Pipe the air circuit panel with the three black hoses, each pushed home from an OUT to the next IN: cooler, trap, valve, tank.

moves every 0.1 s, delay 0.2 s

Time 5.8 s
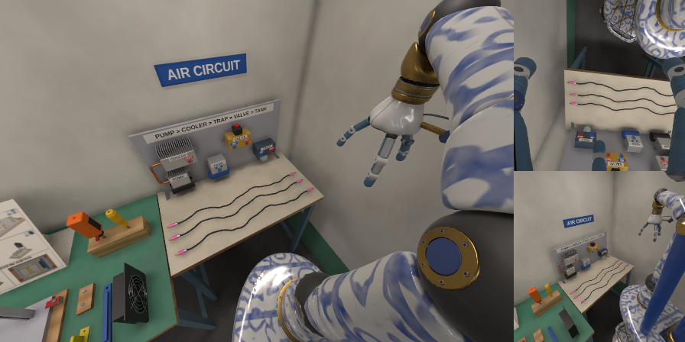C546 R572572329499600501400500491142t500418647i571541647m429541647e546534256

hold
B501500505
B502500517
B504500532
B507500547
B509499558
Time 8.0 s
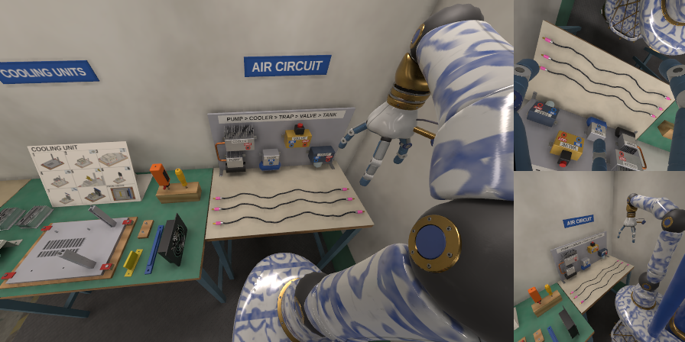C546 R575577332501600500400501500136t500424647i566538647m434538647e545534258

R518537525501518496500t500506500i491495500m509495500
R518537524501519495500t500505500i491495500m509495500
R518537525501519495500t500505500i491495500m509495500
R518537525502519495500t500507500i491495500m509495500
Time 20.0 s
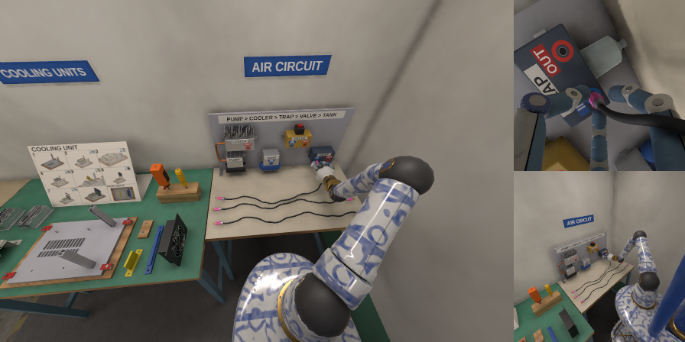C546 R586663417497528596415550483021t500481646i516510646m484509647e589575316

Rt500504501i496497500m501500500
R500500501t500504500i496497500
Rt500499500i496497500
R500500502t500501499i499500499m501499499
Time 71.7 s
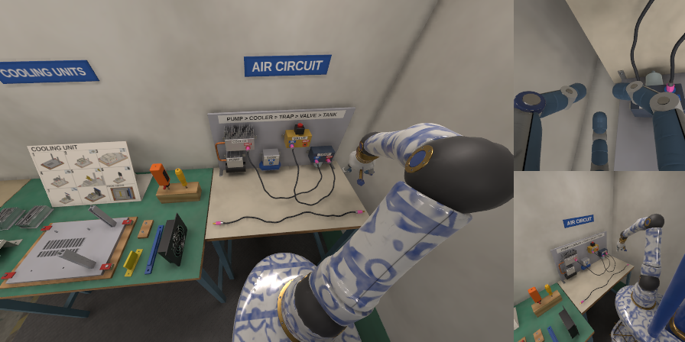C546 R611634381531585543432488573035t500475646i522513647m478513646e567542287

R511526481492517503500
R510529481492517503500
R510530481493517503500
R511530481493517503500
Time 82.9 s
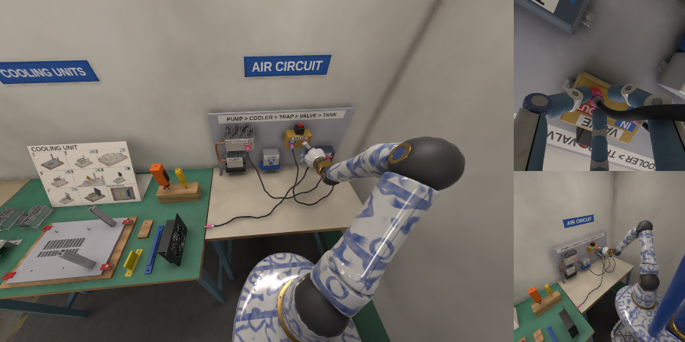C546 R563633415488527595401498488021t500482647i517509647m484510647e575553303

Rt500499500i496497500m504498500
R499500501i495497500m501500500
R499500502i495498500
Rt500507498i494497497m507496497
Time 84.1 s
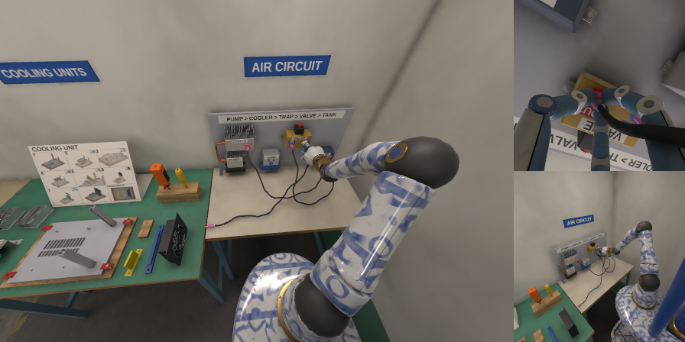C546 R563633419488528595401497488009t500487645i511505645m491509645e575554306

hold
R499499511
R499500506
R499500502
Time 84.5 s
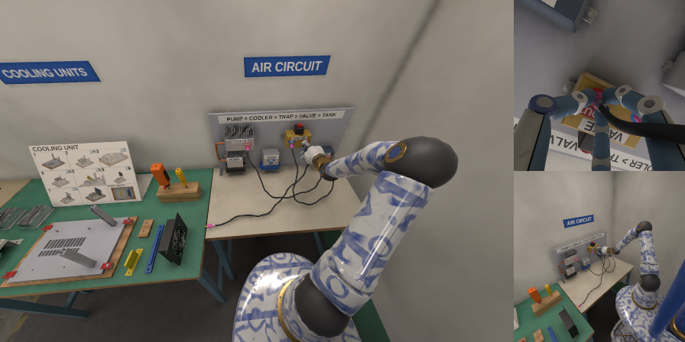C546 R563633419488528595401497488009t500487645i511506645m491509645e575555306

R499500499e503500497
hold
R500499500
hold
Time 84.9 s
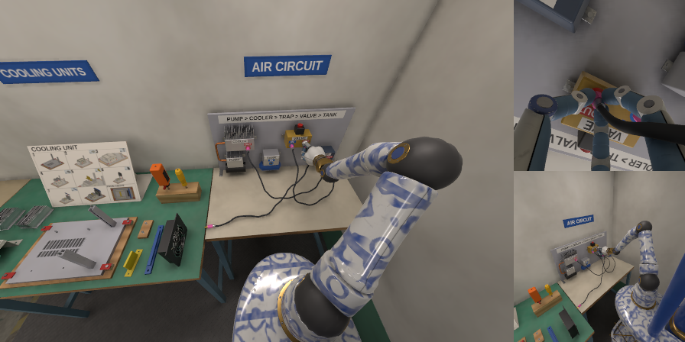C546 R563633417488528595401497488009t500487645i511505645m490508645e576554304

hold
Rt500513494i484491491m515490491
R499499501t500499500i499500500m501500500
Ri501500500m499500500
R500500499t500499500i501501500m499501500
R500499496496500500500t500499499i501501499m498501499
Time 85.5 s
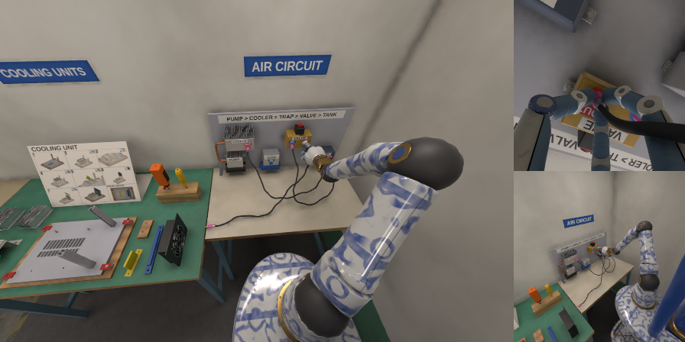C546 R563633417488528595401497488011t500486646i512506646m490509646e576554304

R501498491492499499500t500498499i501501499m498501499
R501496483487499498500t500491500i509506500m491503500
R501494477484499497500t500490500m491503501
R495487474486498493500t500493501m492502502
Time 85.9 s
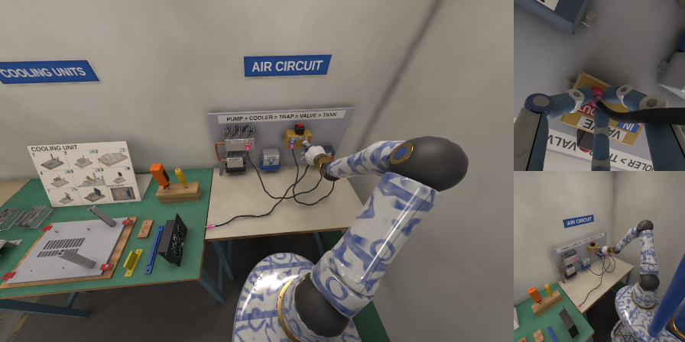C546 R563632415487533593401497488016t500483646i513507646m488510645e575552301

R486480474490495488500t500498501m496501501
R470479480491493486500
R458480488491492486500m499500500
R451484492490490486500m499500500
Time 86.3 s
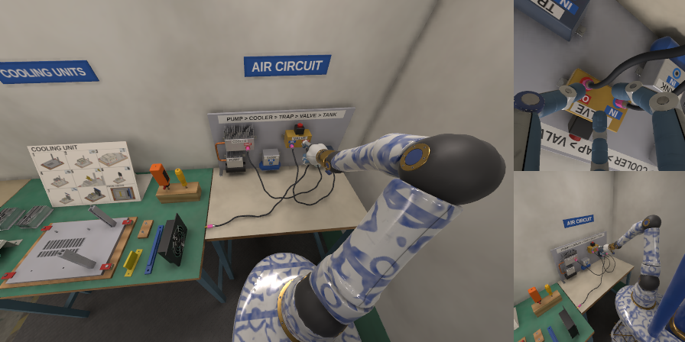C546 R560627404489552585401505484034t500474646i522512646m479513647e566542289

R450487491490489486500
R453492489491489488500
R453499485491488489500
R456507482490487490500e497500504
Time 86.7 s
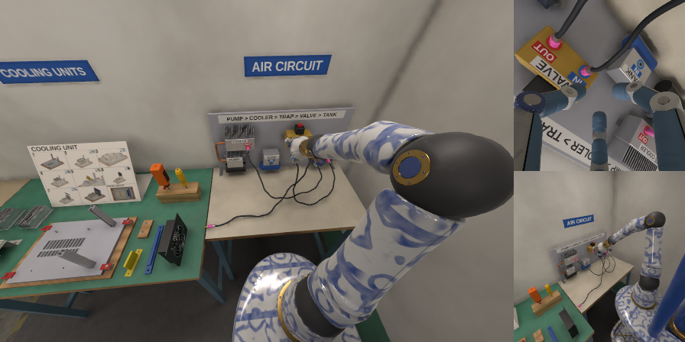C546 R541620399491566575408523469035t500474647i522512646m478513647e557538282

R457512479490486490500e498501507
R458516476490486491500e500502510
R460520474490485492500e501503512
R461523473491485493500e502505515
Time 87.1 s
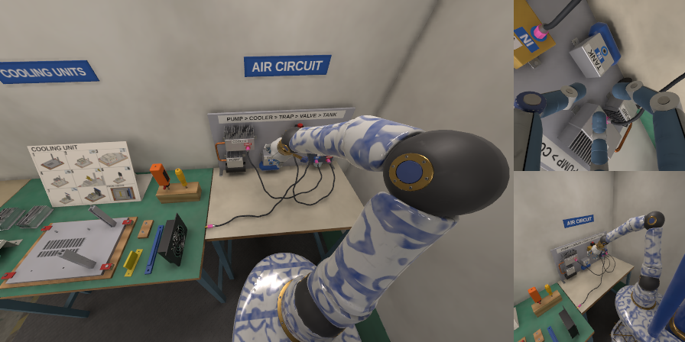C546 R519624389489578561422532446035t500474647i522512646m478513647e554538285

R462524472491484494500e502507518
R462524471491484495500
R462525471491484496500
R462525472491483496500
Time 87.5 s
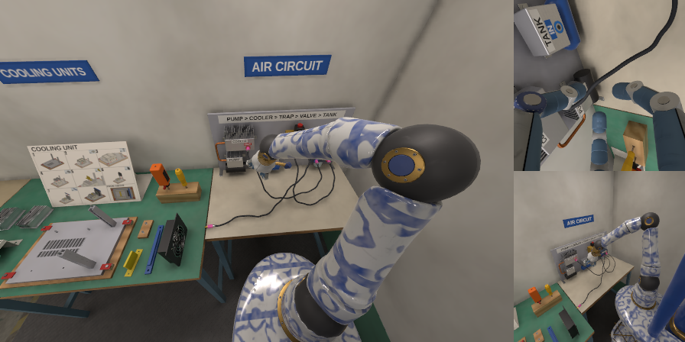C546 R504633378486586549438531428035t500474647i522512646m478513647e554539289

R462525472491483497500
R462525472492483499500
R462525471493482500500
R462525471494482500500
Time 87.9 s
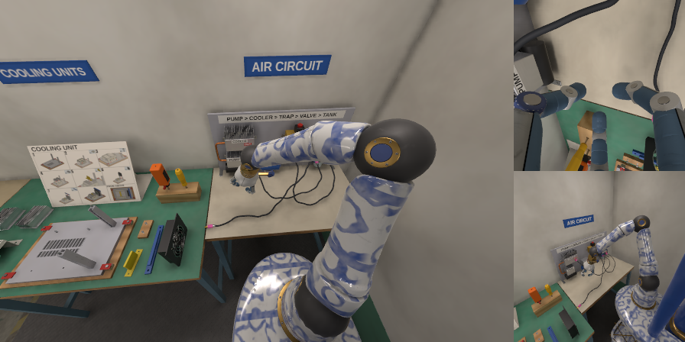C546 R487644364482592534461524411035t500474647i522512646m478513647e553544301

R462525471494482501500
R462525471494482502500
R464524472495483503500
R468521476496484503500
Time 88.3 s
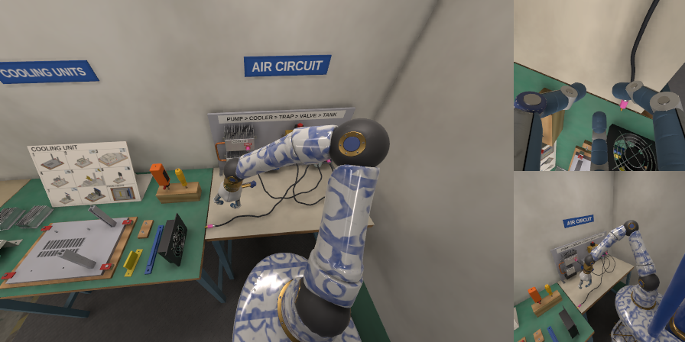C546 R470656351475595519486516402035t500474647i522512646m478513647e549551314

R474517480497487503500
R482511486498491503500
R489507491499495502500
R495503496
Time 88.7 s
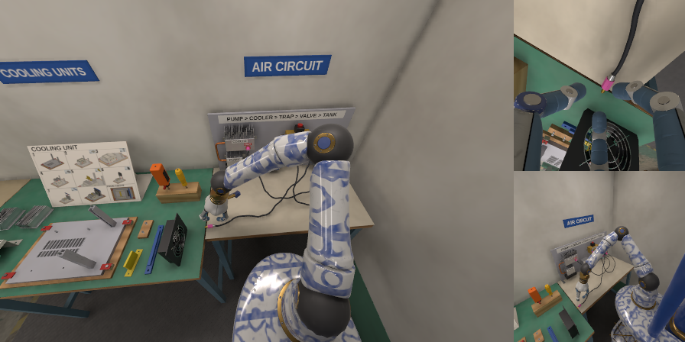C546 R455665340469595506509509401035t500474647i522512646m478513647e542560324

hold
hold
hold
R500510499500497500500e500508507
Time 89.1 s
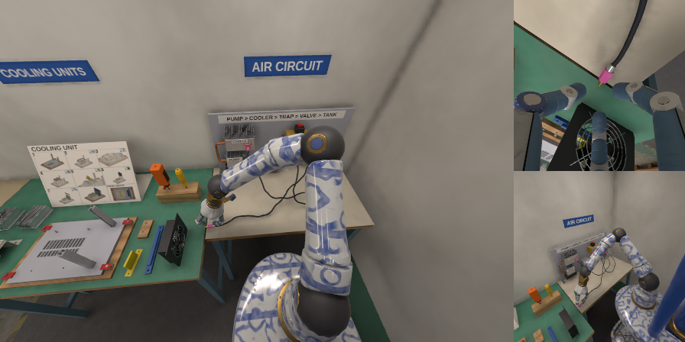C546 R452667337467594504514509401035t500474647i522512646m478513647e540562326

R501520498500495501500
R501526499500496501500
R501526498t500503500i498499500m503499500
R500520498500499500500t500506500i496498500m504497500
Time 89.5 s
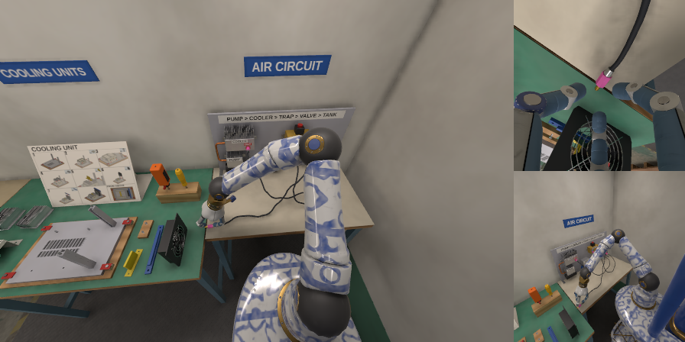C546 R452673337466594502518509402035t500474647i522512646m478513647e539566330

R500512499i496498500m504497500
R500506500t500506500i496498500m504497500
R500504500t500506500i498499501m505498500
R499503501t500506500i499499502m505498500
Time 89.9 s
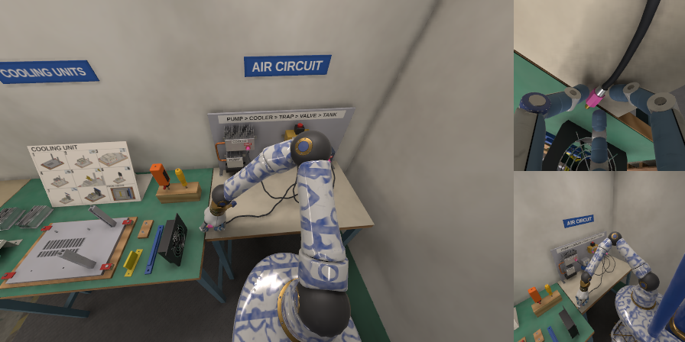C546 R452680336466594501520508402026t500479647i517510645m481511647e536569331

Rt500500499i504502502m505497500
R500503500t500505497i499498500m506496497
R500504500t500513493i490493494m514491491
Rt500521489i482489488m521486484
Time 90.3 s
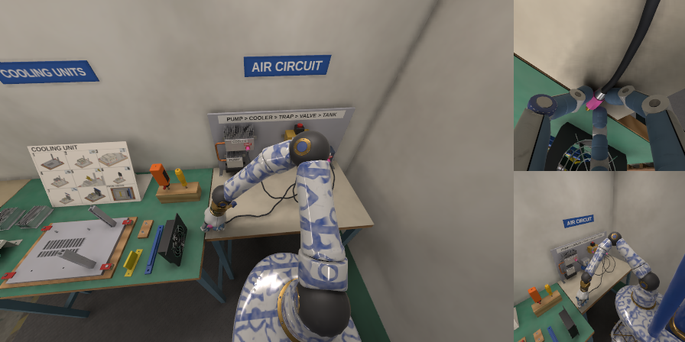C546 R452681337466594502519509402017t500482647i513508645m485509647e535569332

Rt500522489i482488488m521486484
R500496500t500521489m516486487
R500489499i486489490
R500482499t500518491i489490492m511487491
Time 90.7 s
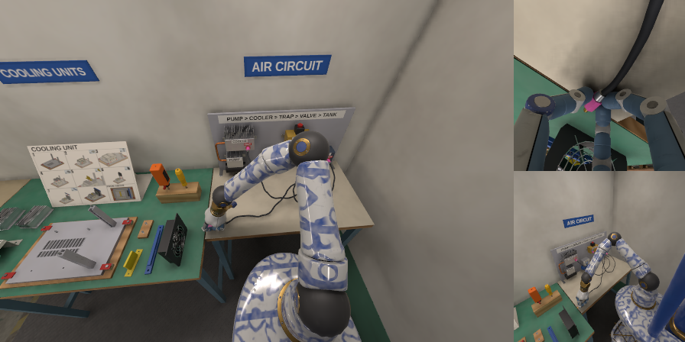C546 R453682337466594502520509402008t500484646i507508642m495509643e535569332

R500479500t500514493i493492495m507490494
R500486500
Rt500515493
hold
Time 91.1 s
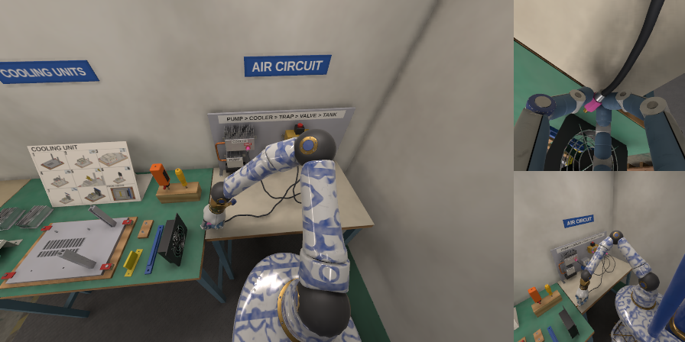C546 R452674336466594502519509402009t500484646i507508642m495509643e539566329

hold
R503489502500504500500t500517491i489490492m510488491
R509478506500510500500t500522488i485487488m515485487
R520473512500514501500t500522487i484487487m516485486
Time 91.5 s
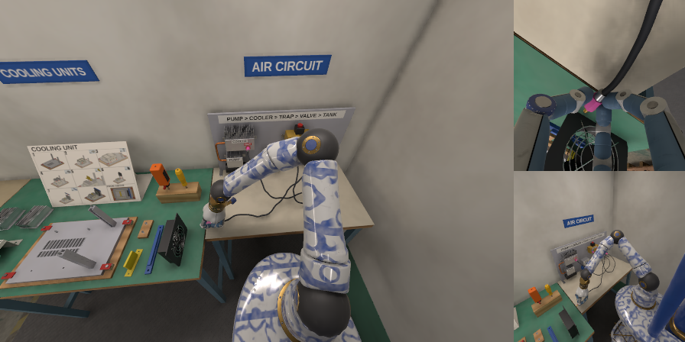C546 R453673336466594502519508402009t500484646i507508642m495509643e540564328

R529473518500516501500t500523487i483487487
R535473521499518501500t500524486i482486486m518483484
R536474521499518501500t500527484i479484482m521481481
R536475521499518501500t500529481i476482479m523480477e528488477
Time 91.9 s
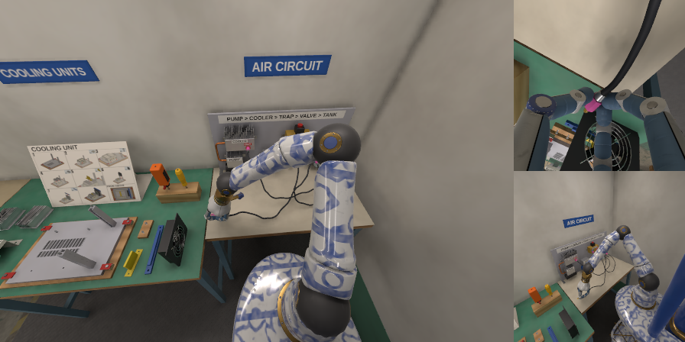C546 R462662343466594509497509400008t500484646i507508642m495509643e550555318

R536475522499518501500t500530480i475481477m524479475
R536474523499518500500
R536474523499518500500
R536475522499518501500
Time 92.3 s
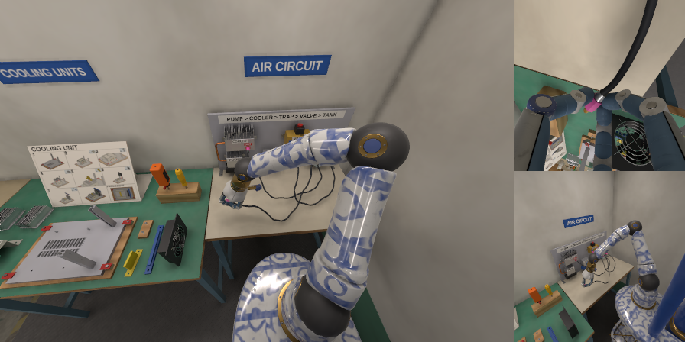C546 R476652351468593516473507404008t500485646i507508642m496509642e560551310

R537476522500517501500
R536477523500517500500
R535479523499518500500
R532483523499518501500
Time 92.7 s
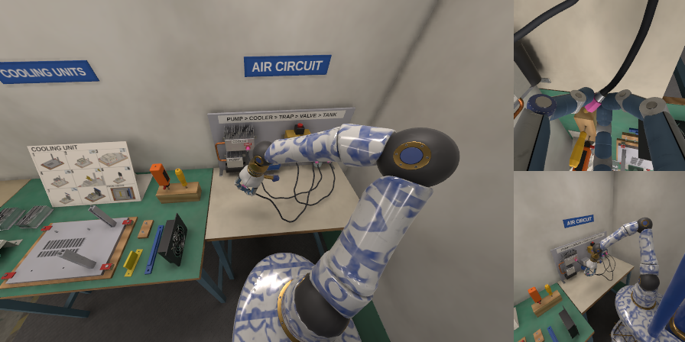C546 R495639363472593524445506417007t500485646i506508642m496509642e568546297

R531489523500518501500
R528496523500518500500
R525504523500518500500t500525485i481485484m519482482
R521513523500518500500t500523486i483486486m517483484
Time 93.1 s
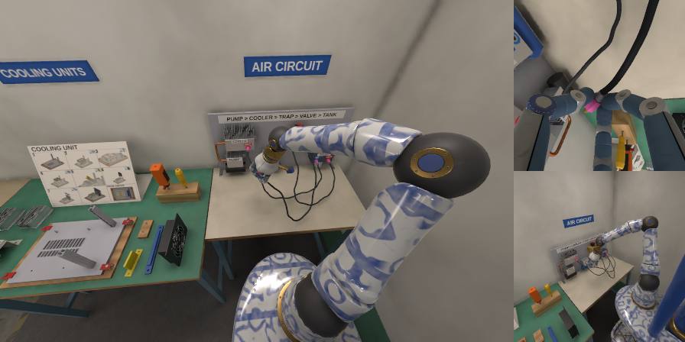C546 R509633373478593530424503435007t500485646i506508642m496509642e568545294

R518520523500518501500
R514530523500517501500t500526484i479484483m520482481
R511539524500517500500t500529481i477482479m523480477
R508542525500517500500t500530480i475481477m524479475
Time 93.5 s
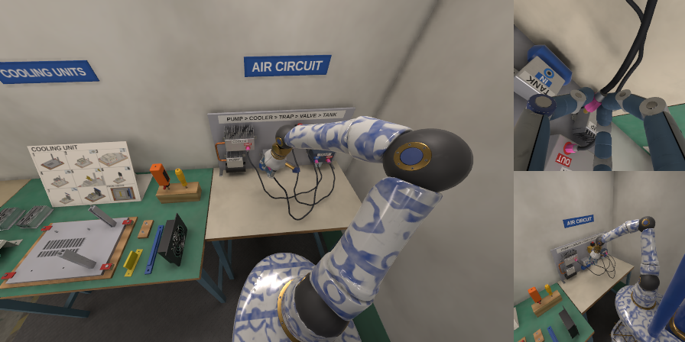C546 R517638383485593534411502455008t500485646i507508642m496509643e566546298

R507541526500517500500
R505532527500513500500e491521531
R502521526500508500500
R500511520500504500500
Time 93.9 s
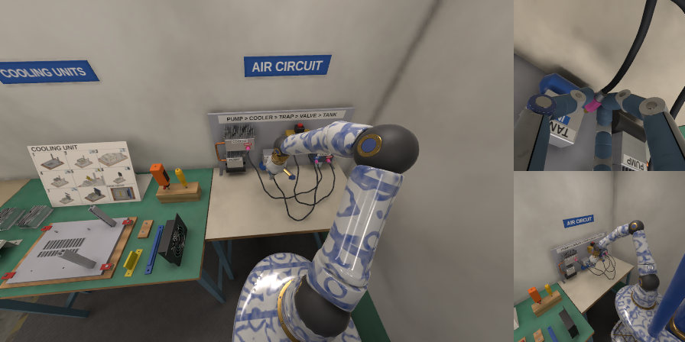C546 R522655394493593536402501479007t500485646i506508642m496509643e561553312

R499503514
R499500507t500528482i478483480m522480478
Rt500523487i484486487m516484485
Rt500522488i484486488m515484486
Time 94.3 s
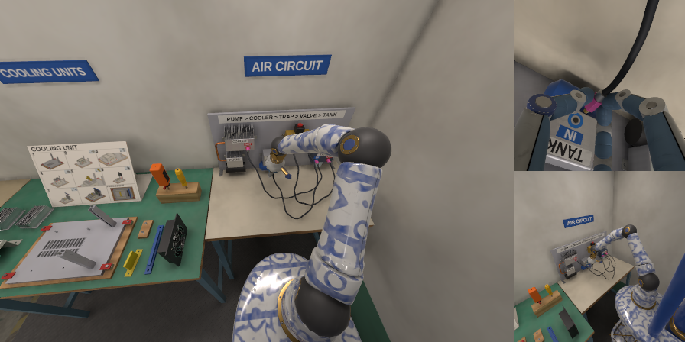C546 R522661403495593536401500487007t500485646i506508642m496509643e560560321

hold
R500499501i484486487
R499499507
R499499513500501500500
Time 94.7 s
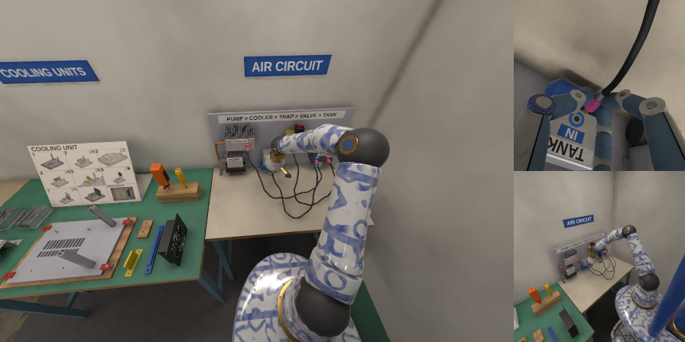C546 R522661404495593536401500487008t500484646i507508642m496509643e559560321

R499499514
R499499511500500501500
R500499509500500507500
R501499508500500513500
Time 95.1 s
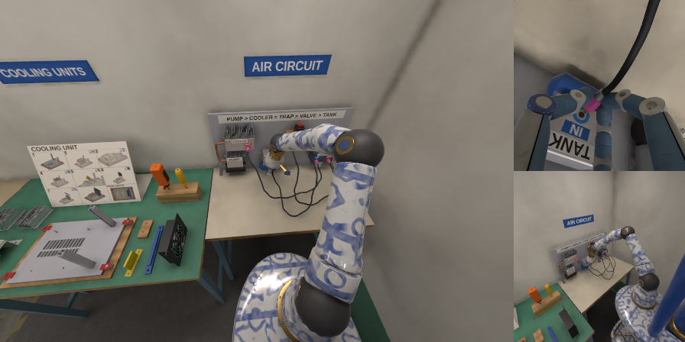C546 R522661408496593536401500487008t500484646i507508642m496509643e559563323

R502500507500500516500t500524486i482485485m517483484
R502499507501500517500
R501499508501501517500t500527484i479484482m520482481
R501499508501501515500t500529481i476482478m523480477
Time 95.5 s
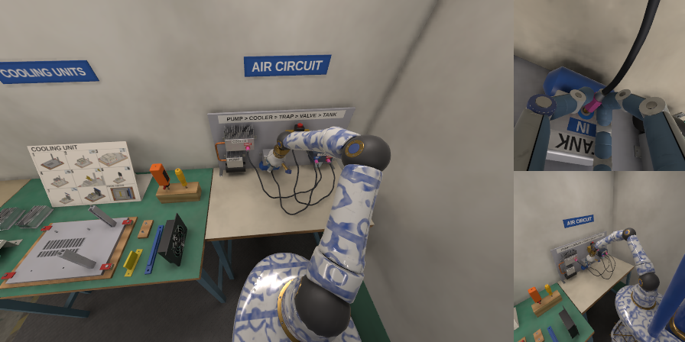C546 R521661412481592535402484488008t500484646i507508642m496509643e567568324

R501499506502500510500t500531480i474482476m523479476
hold
hold
hold
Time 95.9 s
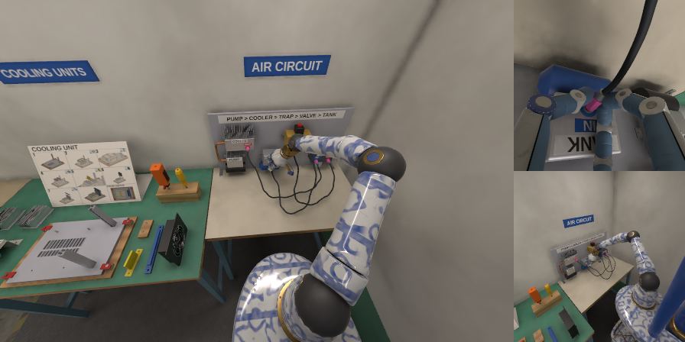C546 R522660413463586536407465488008t500485646i507507642m497509642e579575324

R499500502508503503500t500516492i486490490m513489490
R499501500515506505500t500499500i499500500m501500500
R499502498518507505500i501500500m499500500
R498504497518507504500t500499500i501500500m499501500
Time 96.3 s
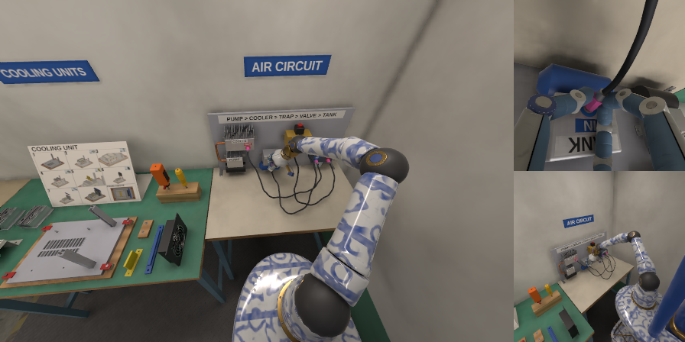C546 R522661413462581544408463488008t500484646i508508643m497509643e580572320

R497504496517507503500t500499500i501500500m498501500
R498502496517508502500t500498500i502500500
R499500496518509502500t500494499i507503501m490503501
R500499497519509502500t500494499i508503502m488502502
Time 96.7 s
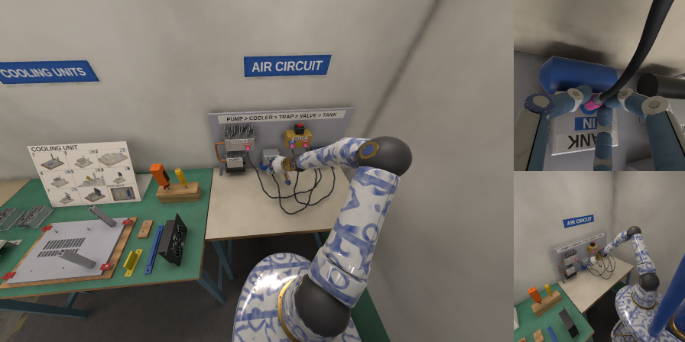C546 R521662412463567564409461488013t500481647i509509643m495511643e569562319

R501501497518508501500i508503503m488501503
R501502497518508501500t500499500i506501502
R499502498518509501500m496500501
R499503498517508501500i502500501e495524521
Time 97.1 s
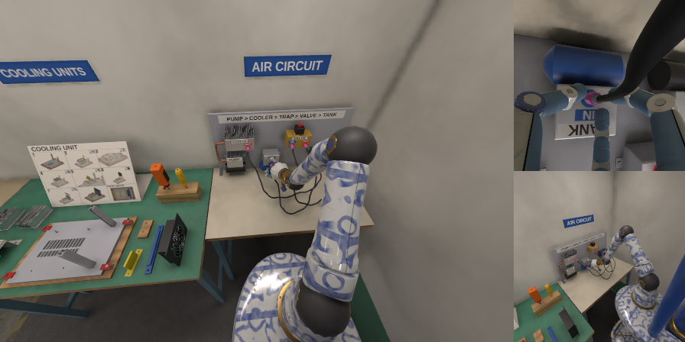C546 R521661412470545584409461488028t500475646i517511645m484512645e553561323

R499502499511505500500t500501500m498500500
hold
hold
hold
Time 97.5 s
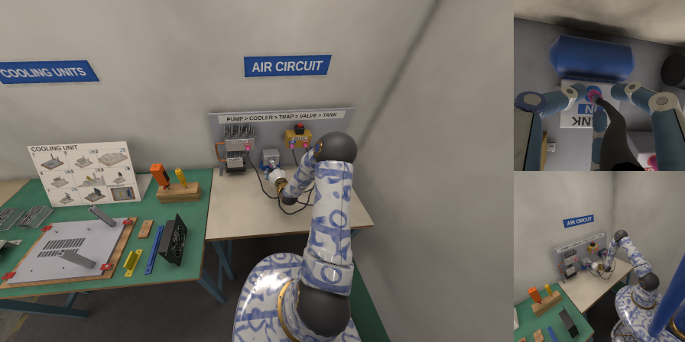C546 R522661411479525595408463489032t500476646i520512646m480512646e550569331

hold
hold
R501501498500500501500t500504500i496498500m504498500
R502502498
Rt500504500i496498500
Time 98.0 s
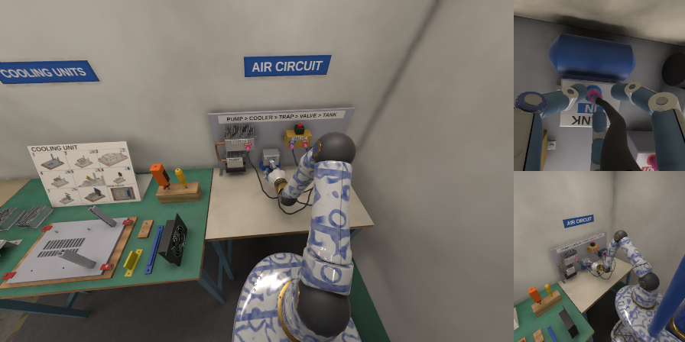C546 R522662411479524595408462489030t500477646i520511647m480512646e551569331

Rt500504500i496497500m504498500
R500500500t500504500i496497500m504498500
R500500501t500504500i496497500m504498500
Rt500504500i495498500m504497500
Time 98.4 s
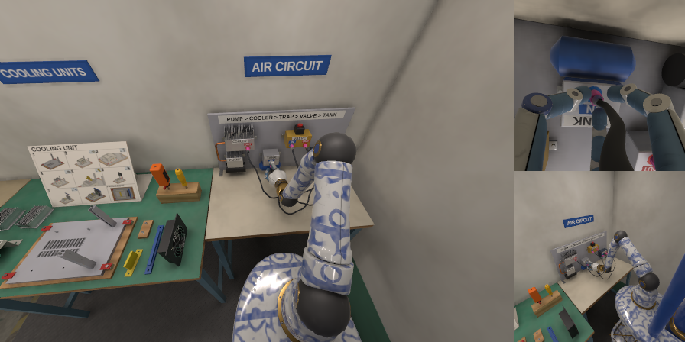C546 R522662411479524595408462489019t500482646i515508647m485509646e551570331

R500500501t500499500i495498500m504497500
Ri495498500m504497500
R500500501t500505498i495497497m505497497
R500500502t500515493i483490488m516491489
R500499503t500523488i473485479m526485480
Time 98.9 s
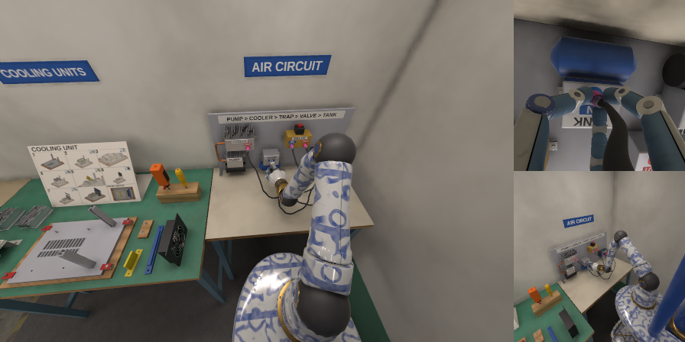C546 R522662411479524595408462489014t500483647i511506647m488507647e551570331

R500499505t500525486i471483476m529483477
R500498508t500524486m528483478
R500498513i471484476m527483478
R500498517i471484477
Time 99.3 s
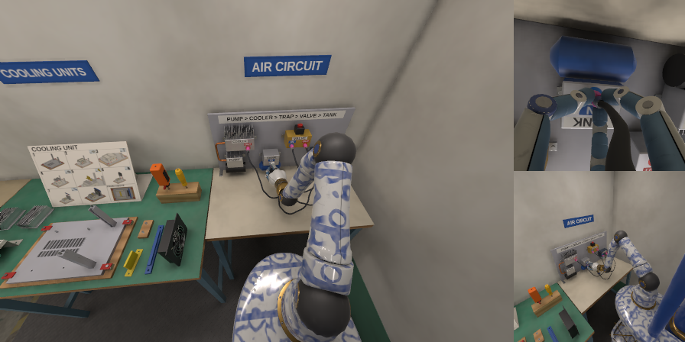C546 R522662412479524595408462489009t500486646i510505646m490507645e551570331

R500498519
R499498518
R499499518
hold
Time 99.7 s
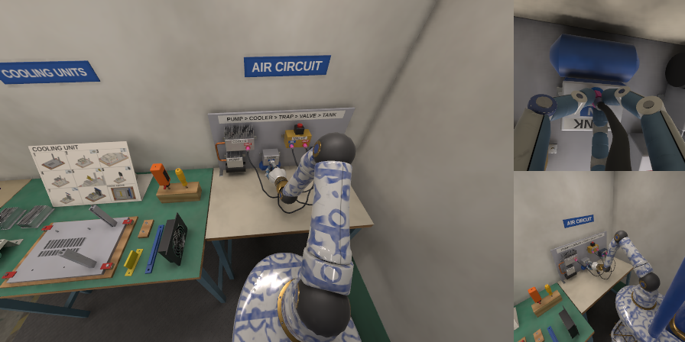C546 R522662414479525594408462489009t500486645i510506645m490507645e551570332

R499500511
R499500507
R499500503500500500500
R500500500
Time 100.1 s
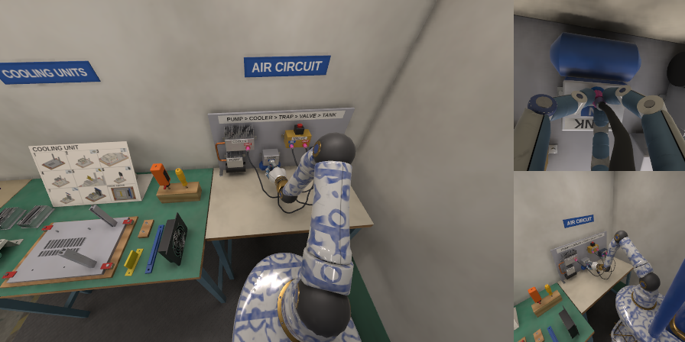C546 R522661415479525595408462489009t500487645i511506646m491507644e551570332

R500500500
hold
hold
Rt500512494i483490490m514491491
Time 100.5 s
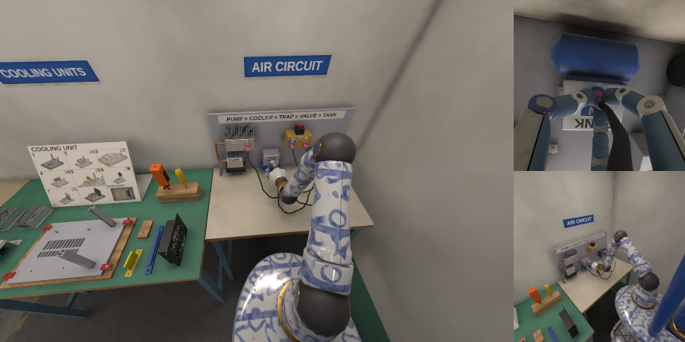C546 R522661413479525595408462489009t500486645i511506646m491507644e551569331

Rt500500499i499500500m501500500
Rt500499500i501500500m499500500
R500500500499500500500t500499500i501501500m499501500
R500500496496499500500t500499500i501501500m499501500
R501499491493497500500t500498500i502501500m498501500
R502496484488495499500t500491500i509505499m491504500
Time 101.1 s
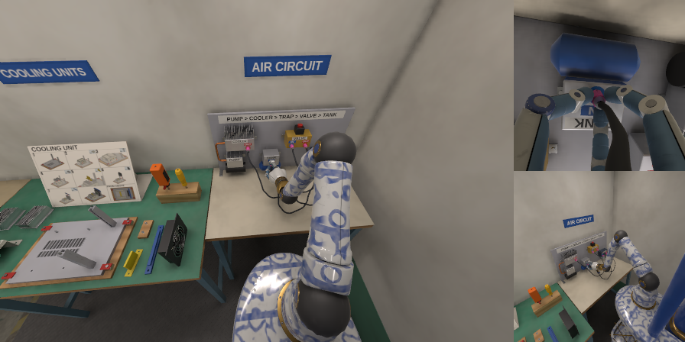C546 R522661413479526594408462490014t500484646i513507647m489509645e551569331

R502493477485494497500m490504501
R503483471486495494500i507504500
R503471469487497492500
R502462472487498491500
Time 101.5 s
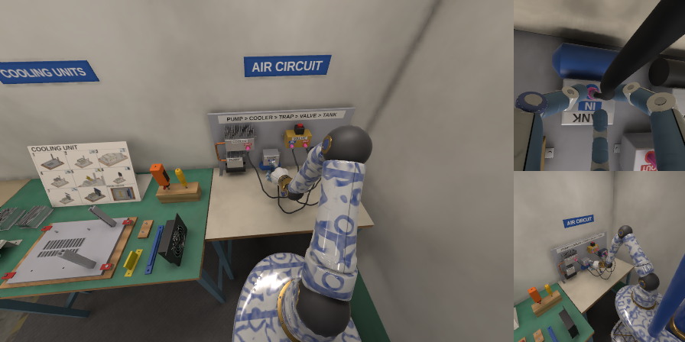C546 R523658403474545585407464490032t500475646i521512646m480513646e551555318

R501458475487498490500t500497500i503502500m496501500
R502461479489498491500t500491500i508505500m491504500
R501466483490498492500t500488500i510506500m489506500
R501470486491498493500
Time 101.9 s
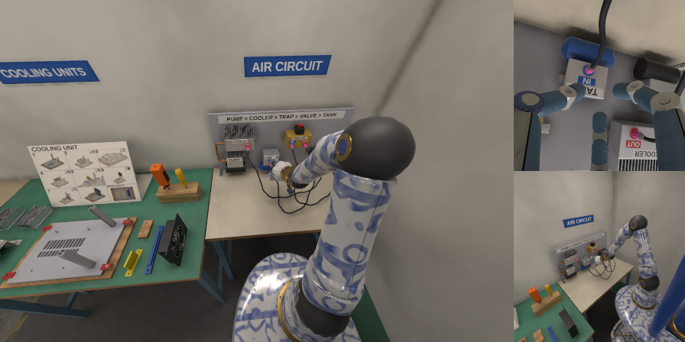C546 R524644392478561576404474493038t500473646i523513647m477513646e546542299

R501477489493499494500
R502482493495500495500
R501483495496499497500
R501483494497499497500
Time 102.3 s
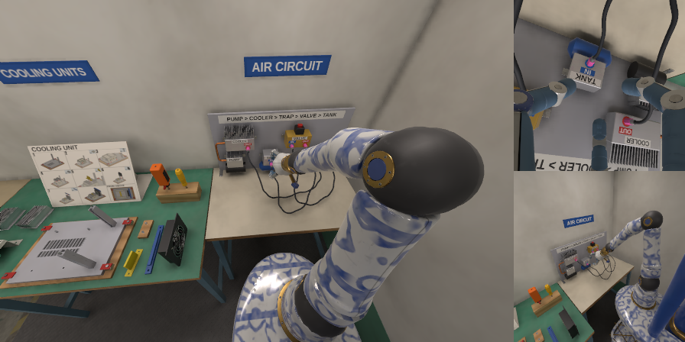C546 R525633386484572568402483494059t500462646i532518647m467519646e547536283

R500483494497499497500e511500488
R499484493496499497500e508500489
R500476489493498495500e513501487
R501464484490498492500e518502485
